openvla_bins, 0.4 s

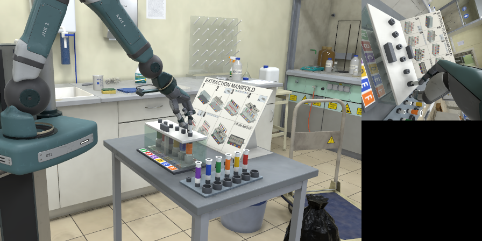R 21 7 1174, 30 95 3, 58 -21 79, 11, tips 15 28 124, 15 64 124, 7 43 74. Base. Camera 464, 3 -97 -25

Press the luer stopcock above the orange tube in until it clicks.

128 122 126 128 128 128 59 128 123 128 128 136 129 128 128 128 128 128 128
